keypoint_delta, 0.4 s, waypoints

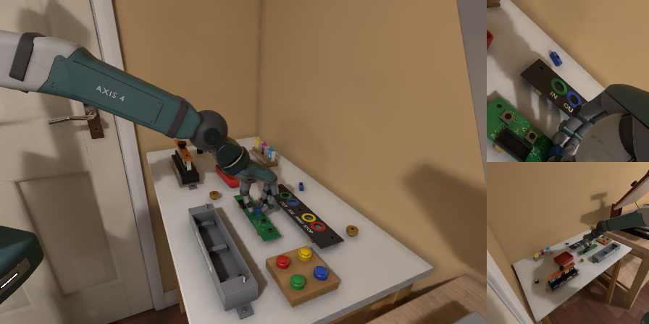R 35 370 533, 0 100 0, 94 0 34, 12, tips 15 32 125, 24 59 126, 6 60 125. Base. Camera 1263, 0 43 90, 100 0 0

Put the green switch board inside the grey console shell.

R497494499518500505494499497t501511497i499497499m500495498 B500500500
